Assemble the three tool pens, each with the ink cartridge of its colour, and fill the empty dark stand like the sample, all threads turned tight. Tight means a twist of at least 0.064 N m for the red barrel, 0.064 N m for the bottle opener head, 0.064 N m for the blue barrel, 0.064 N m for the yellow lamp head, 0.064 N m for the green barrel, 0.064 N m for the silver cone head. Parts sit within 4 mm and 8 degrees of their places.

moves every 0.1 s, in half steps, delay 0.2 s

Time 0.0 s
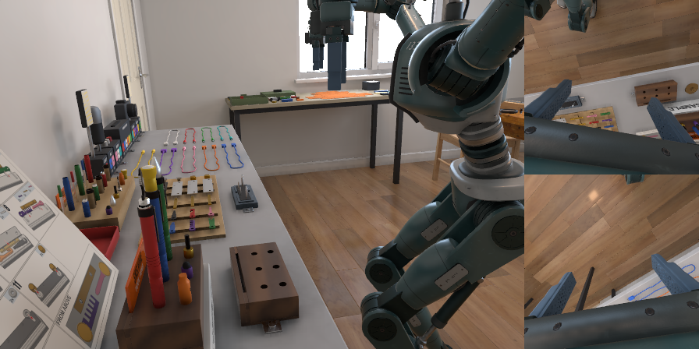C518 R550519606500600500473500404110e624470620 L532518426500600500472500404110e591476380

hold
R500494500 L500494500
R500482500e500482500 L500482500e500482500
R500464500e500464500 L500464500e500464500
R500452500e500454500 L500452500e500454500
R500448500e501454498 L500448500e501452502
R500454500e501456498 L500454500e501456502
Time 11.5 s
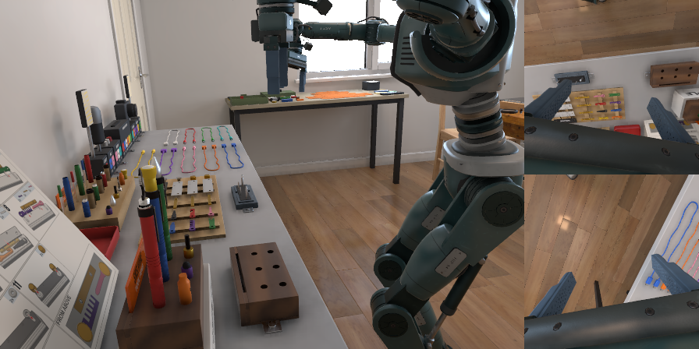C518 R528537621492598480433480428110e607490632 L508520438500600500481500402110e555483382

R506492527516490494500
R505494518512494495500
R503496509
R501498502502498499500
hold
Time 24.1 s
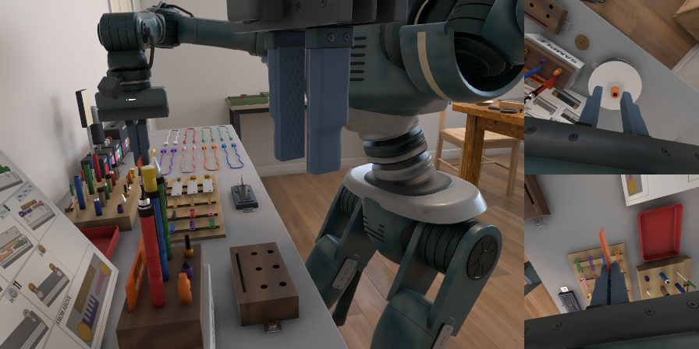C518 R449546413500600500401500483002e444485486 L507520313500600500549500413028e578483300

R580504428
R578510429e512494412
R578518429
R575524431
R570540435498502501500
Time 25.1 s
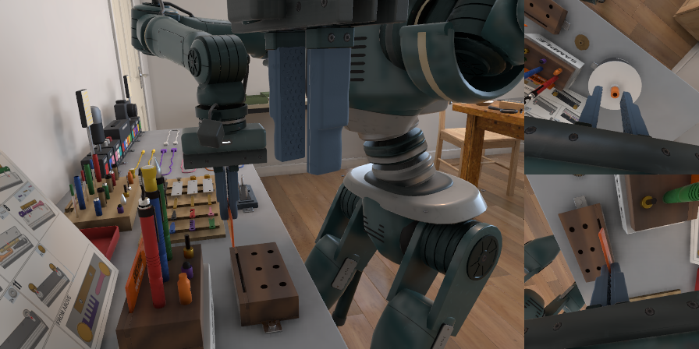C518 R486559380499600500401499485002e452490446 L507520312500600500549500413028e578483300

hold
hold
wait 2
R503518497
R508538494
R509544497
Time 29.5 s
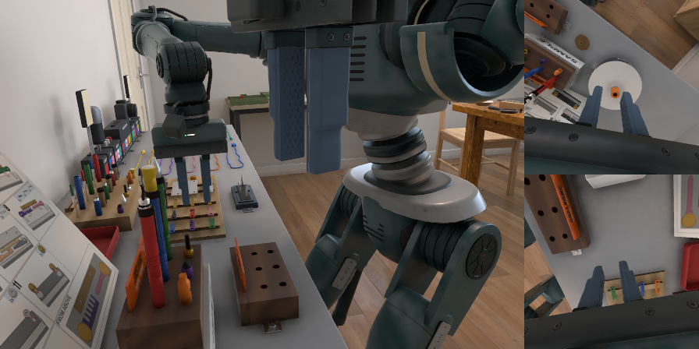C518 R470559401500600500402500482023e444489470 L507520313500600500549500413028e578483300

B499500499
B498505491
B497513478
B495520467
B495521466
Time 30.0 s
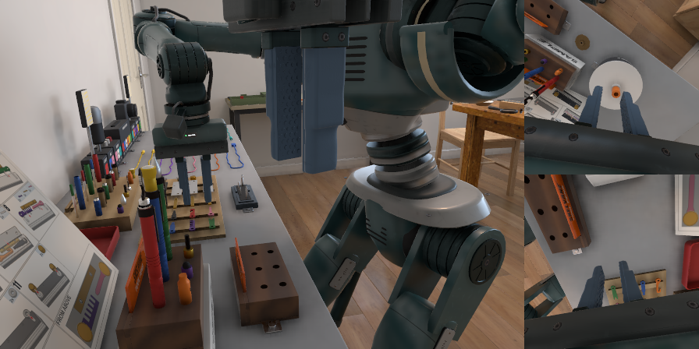C518 R471559401500600500401500484023e445490470 L505520313500600500547500412028e578483300

B496515474
hold
hold
hold
hold
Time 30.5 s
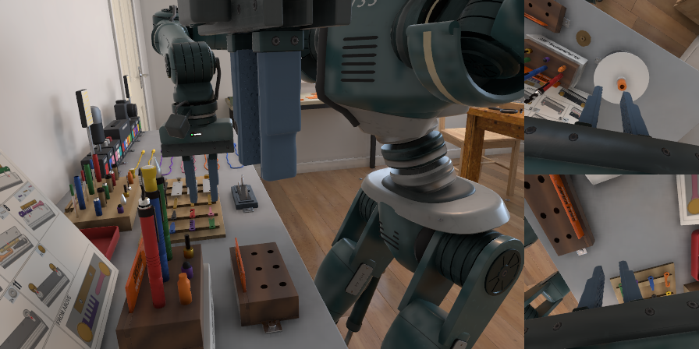C518 R473559402500600500400500493023e454490474 L500520311500600500539500408028e570483292

hold
hold
R497500503
R488500519
R473500542500498500500
R458500565
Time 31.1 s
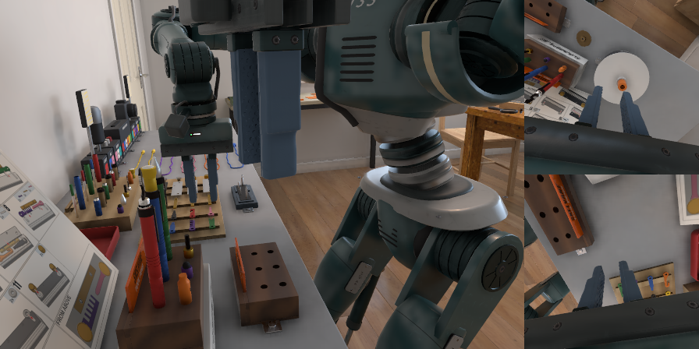C518 R473559403500600500400500493023e454490474 L500520311500600500539500408028e570483292

R447500580500498500500
R444500588500496500500
R442500587
R442500587500498500500
R442500587500498500500e531498578
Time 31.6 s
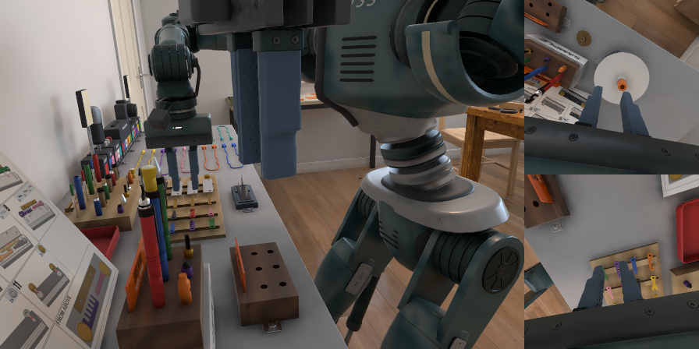C518 R461559420500600500400500490023e456490494 L500520311500600500539500408028e570483292

R442500587500496500500
R442500587
R442500587501498498500
R441502587501496498500
R441500587
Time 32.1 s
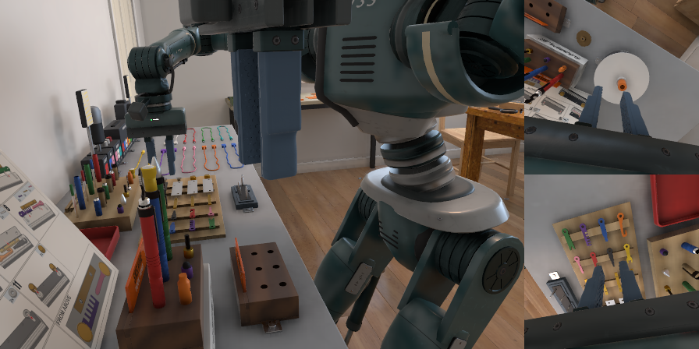C518 R445559444500600499401500488023e464491516 L500520311500600500539500408028e570483292

R442500587
R442502587499496502500
R441504587e524498526
R441508585500496500500
R441512585
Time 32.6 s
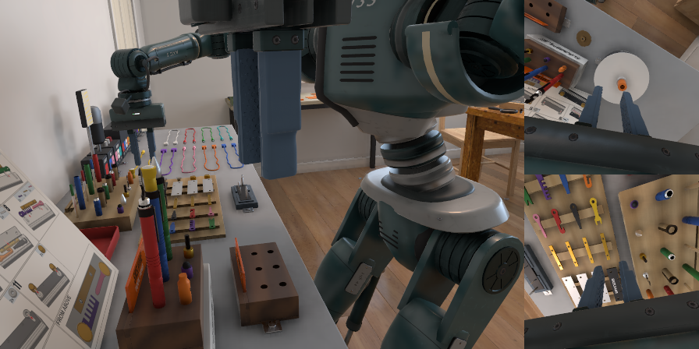C518 R429559468500600499401500485023e473493528 L500520311500600500539500408028e570483292

R443522585502498501500
R447530578502498501500
R463536554500496500500
R479538529
R490524512
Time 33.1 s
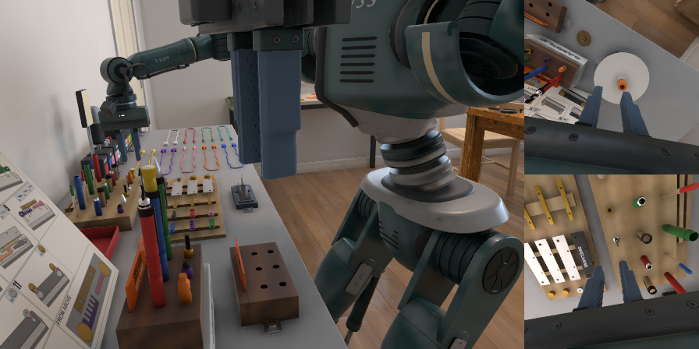C518 R413565493501600500402501482023e475496531 L500520311500600500539500408028e570483292

R497508503
hold
hold
R498514499
R496530501
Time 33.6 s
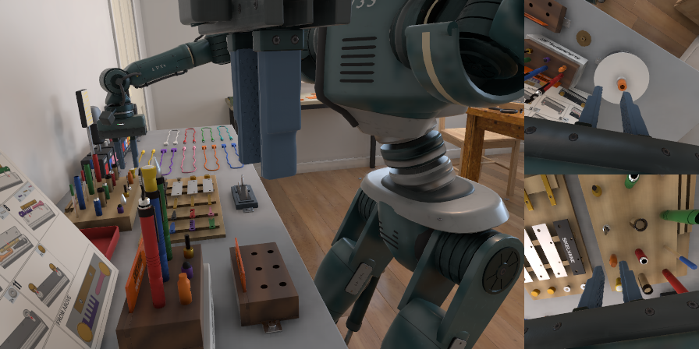C518 R411569495500600500402500481023e475497530 L500520311500600500539500408028e570483292

R496536501
R498534499
R501528498
R500518500
R500510500
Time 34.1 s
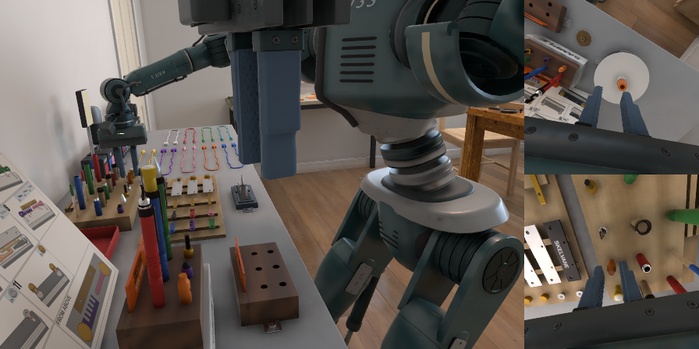C518 R410576495500600500402500481023e474499529 L500520311500600500539500408028e570483292

R500504500
R500502500
R500500500500500500477
hold
hold
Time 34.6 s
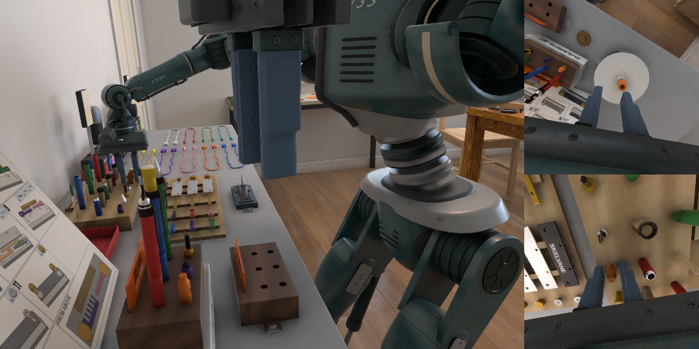C518 R410579495500600500402500481023e473500528 L500520311500600500539500408028e570483292

hold
hold
hold
R500474500
R504448495
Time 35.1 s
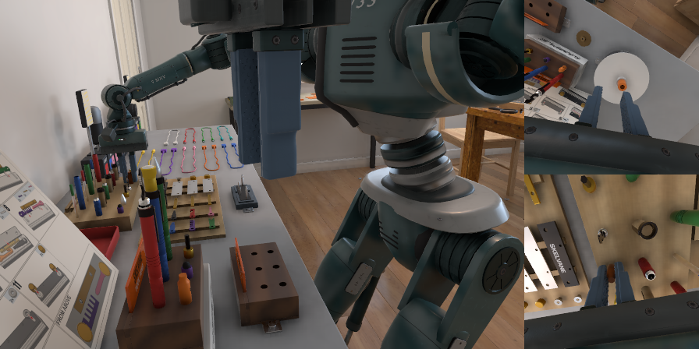C518 R410579495500600500402500481011e473500528 L500520311500600500539500408028e570483292

R515426477e513472512
R531420459e510470509
R545432440e507476506
R556452425500502500500e505484504
R563468417
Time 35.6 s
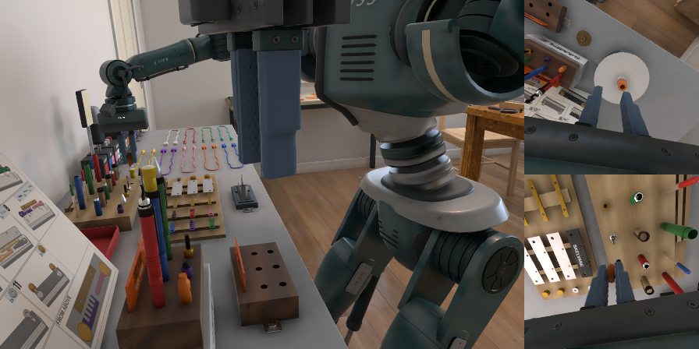C518 R415563489500600500402500481011e476495531 L500520311500600500539500408028e570483292

R565482415
R563490415
R564494413
R566498413500500500500
R566500413e467490457
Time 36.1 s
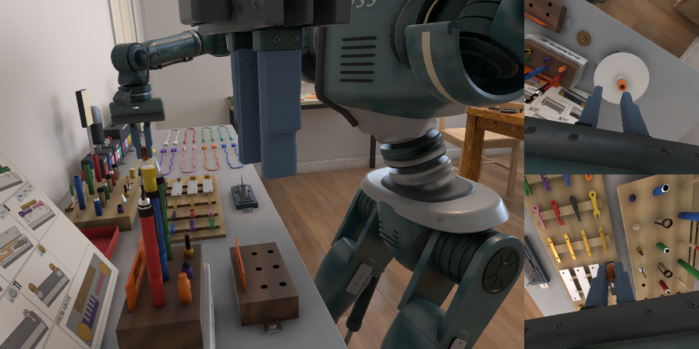C518 R432556466500600500402500482011e474492529 L500520311500600500539500408028e570483292

R564500413500502500500e464484447
R563500415
R564502413
R564500413
R564500413500500500500
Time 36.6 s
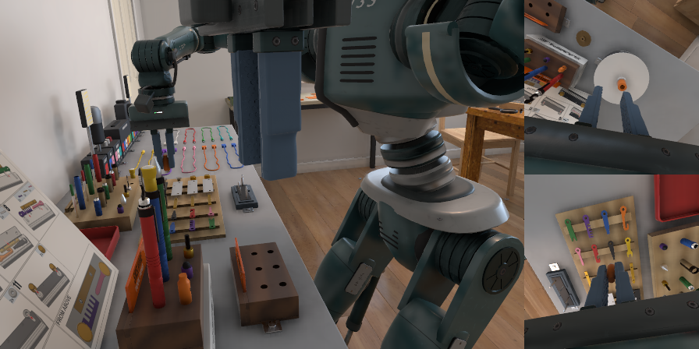C518 R449556442499600500401499483011e465489517 L500520311500600500539500408028e570483292

R563500415
R563500415500502500500e473492408
R563500415e479488402
R564500413
R564500411
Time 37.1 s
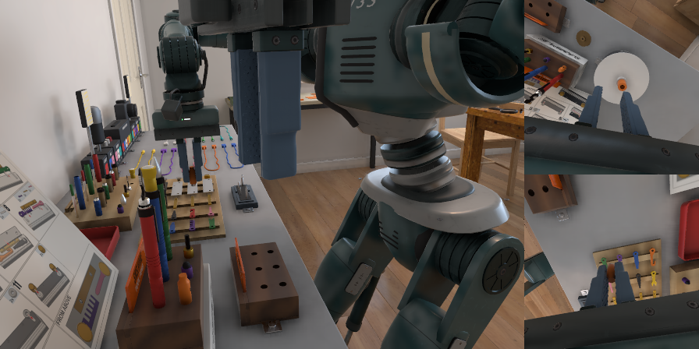C518 R469556416500600500401500484011e455487489 L500520311500600500539500408028e570483292

R564502413
R564502413
R562506412499502502500
R562512412
R561522414
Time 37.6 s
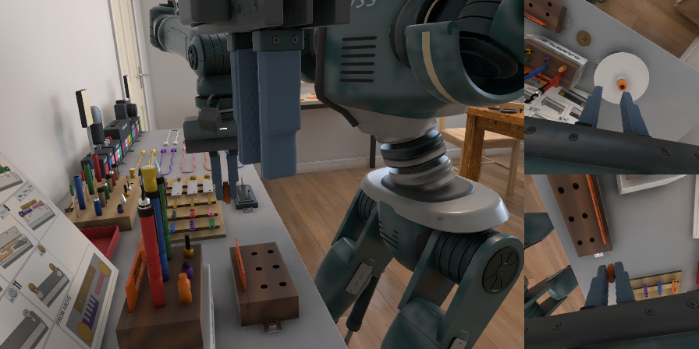C518 R485557395500600501401500484011e455488465 L500520311500600500539500408028e570483292

R560532418
R554548426
R546564439
R526564462
R512554483
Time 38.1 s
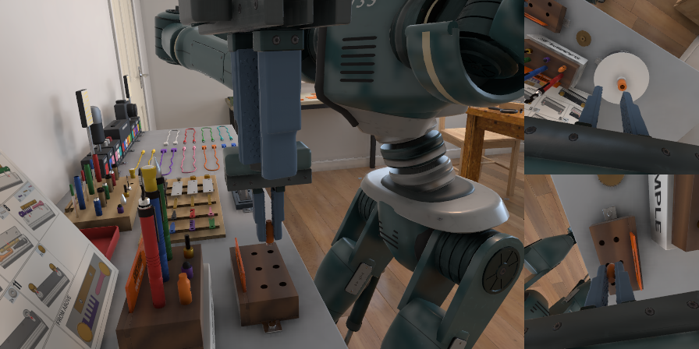C518 R501566373500600501401500485011e464493438 L500520311500600500539500408028e570483292

R502532494
hold
hold
hold
hold
R501504502
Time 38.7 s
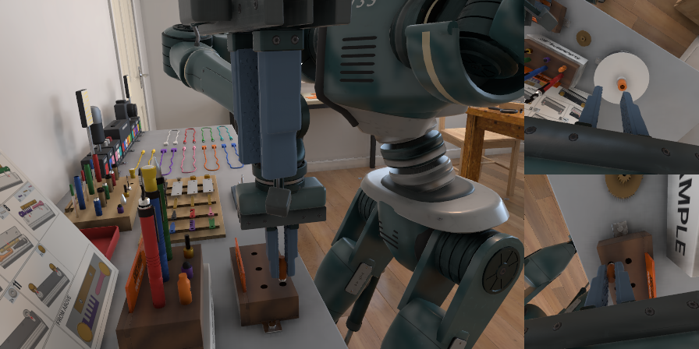C518 R503575369500600500401500485011e468500432 L500520311500600500539500408028e570483292

R501510502500502500500
R501510502
R499508502
R500506500
R500506500
R500504500
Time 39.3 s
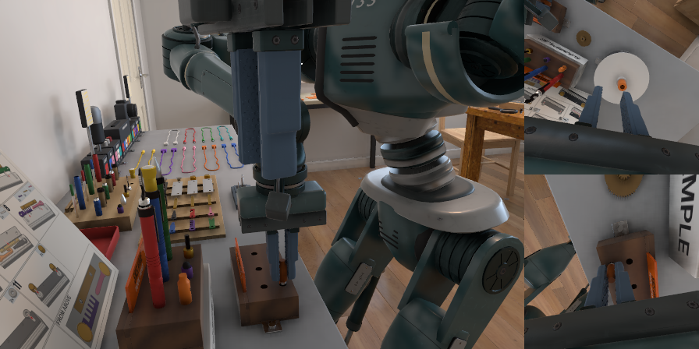C518 R504577370500600500401500486011e468501432 L500520311500600500539500408028e570483292

R500502500
hold
hold
R500502500
R500506500500500500512
hold
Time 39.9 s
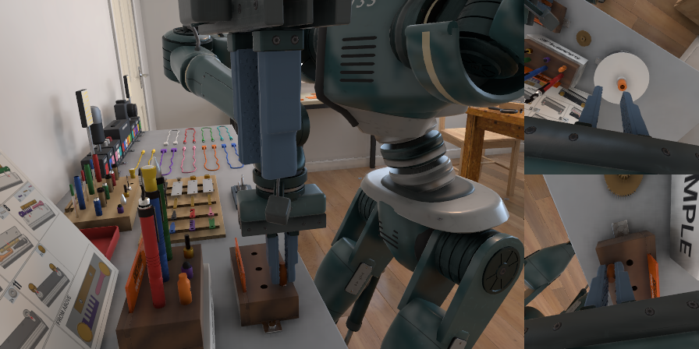C518 R504578370500600500401500486011e468502432 L500520311500600500539500408028e570483292

hold
hold
R500496500
R500474500
R500452500
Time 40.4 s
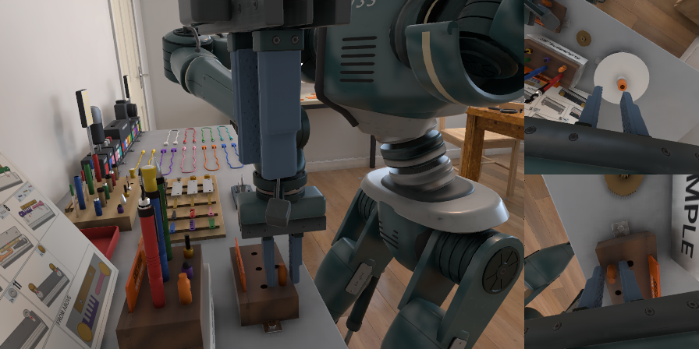C518 R504578370500600500401500486023e468502432 L500520311500600500539500408028e570483292

R499438502
R494434505
R474444524500498500500
R451462546
R433478563
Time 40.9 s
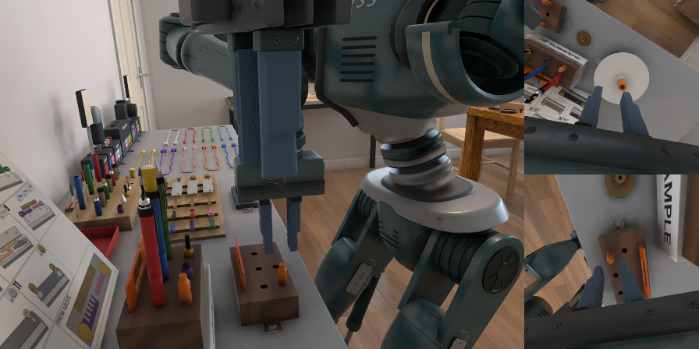C518 R503564370500600500401500486023e466495434 L500520311500600500539500408028e570483292

R425488569
R422494571
R422498571501498498500e475488589
R422500573e481490590
R422500573
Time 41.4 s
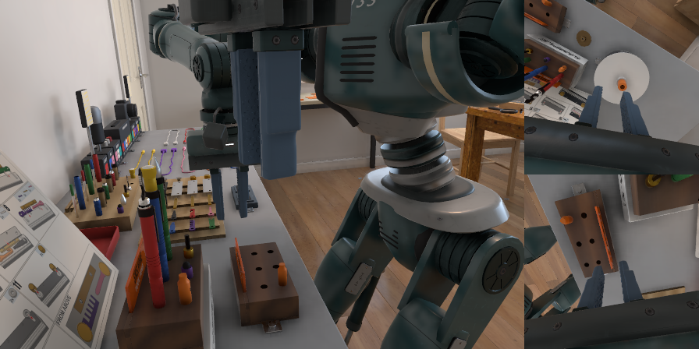C518 R481560390500600499401500484023e456490459 L500520311500600500539500408028e570483292

R422500573
R422500573
R422500571500498500500
R422500571
R422500573
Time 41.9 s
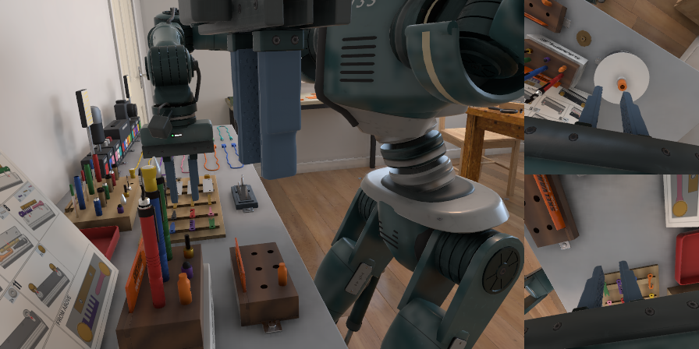C518 R462560407500600499401500484023e454490479 L500520311500600500539500408028e570483292

R422500573
R420502570502498501500
R420502570
R422506571e515500546
R423512569500500500500
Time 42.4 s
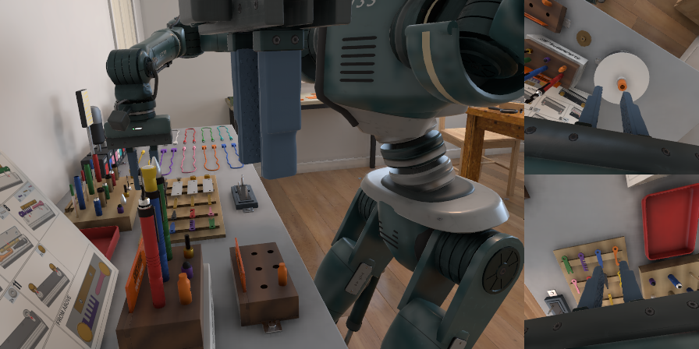C518 R441560427500600500402500482023e457491498 L500520311500600500539500408028e570483292

R427526564
R435542558500498500500
R456548541
R477544520
R492528506
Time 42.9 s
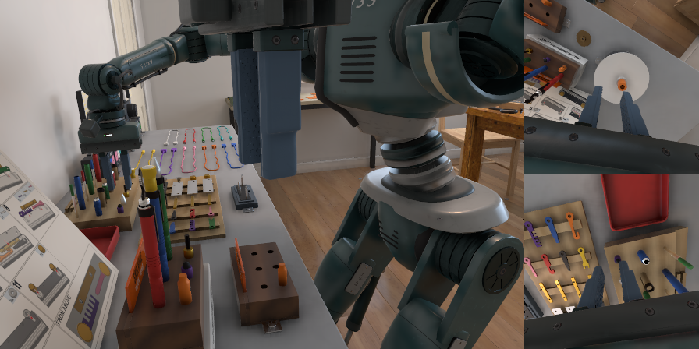C518 R421567445500600500402500481023e460494507 L500520311500600500539500408028e570483292

hold
hold
R502500501
R502504501
R501522498
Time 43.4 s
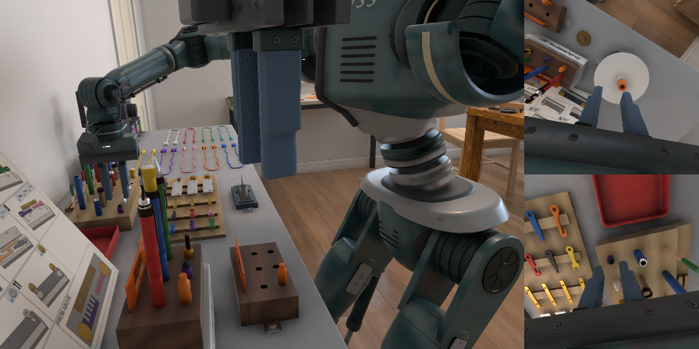C518 R420572446500600500402500481023e460497507 L500520311500600500539500408028e570483292

R502538494
R501536496
R500522500
R500510500
hold
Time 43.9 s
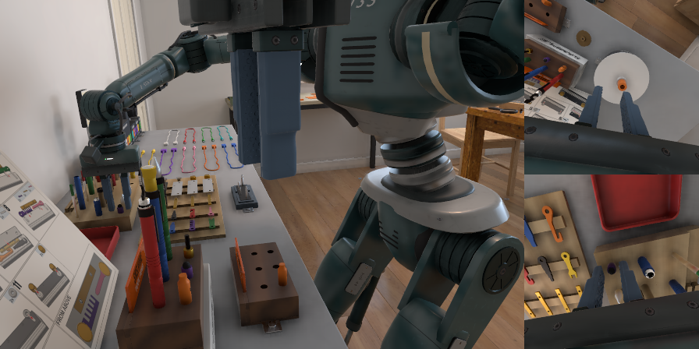C518 R420579446500600500402500481023e459500506 L500520311500600500539500408028e570483292

R500502500
R500502500500500500477
hold
hold
hold
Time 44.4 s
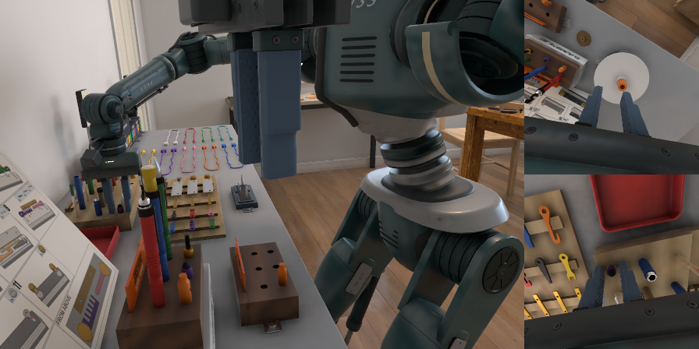C518 R420580445500600500402500481018e459501505 L500520311500600500539500408028e570483292

hold
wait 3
R501476498
R506450495
R519430485500502500500e503464505
R538424472e501462502
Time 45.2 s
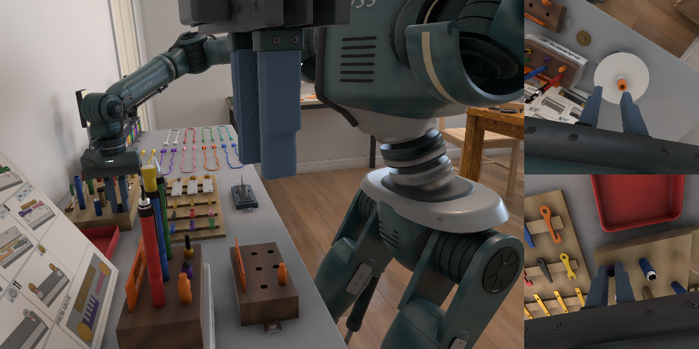C518 R420576445499600500402500481011e459499506 L500520311500600500539500408028e570483292

R557434457e498464491
R571454446e495472482
R578470442e492484477
R579478438500502500500
R582488437
